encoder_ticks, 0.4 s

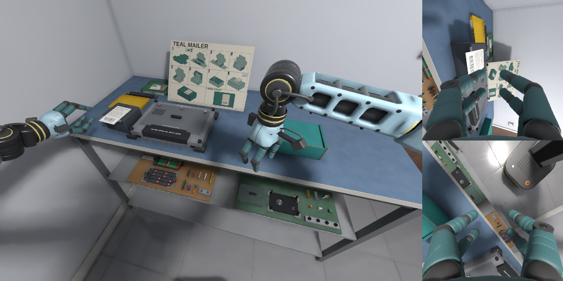R joints 97 42 -88 107 -83 95 113, 444 -132 1001, 0 0 -100, -67 74 0, 49, tips 18 -32 131, 19 33 131, -19 33 131, -19 -32 131. L joints 43 80 -52 85 -28 17 -72, 635 445 1010, 91 -32 -26, 25 -9 97, 23, tips 18 19 131, 19 -20 131, -19 -20 131, -19 20 131. Torso joints 675. Base. Head 0 45. Camera 135 1 1377, 71 0 -71, 0 -100 0
3152,2521,1051,3264,1104,3132,3338,49,18,-32,131,19,33,131,-19,33,131,-19,-32,131,2536,2955,1453,3013,1731,2237,1223,23,18,19,131,19,-20,131,-19,-20,131,-19,20,131,675,0,0,2048,2047,2559

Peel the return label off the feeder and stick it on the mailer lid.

3152,2521,1051,3264,1104,3132,3338,48,18,-32,131,19,32,131,-19,32,131,-19,-32,131,2488,2953,1485,3013,1779,2234,1166,23,18,19,132,19,-20,131,-19,-20,131,-19,20,131,675,0,0,2048,2046,2558
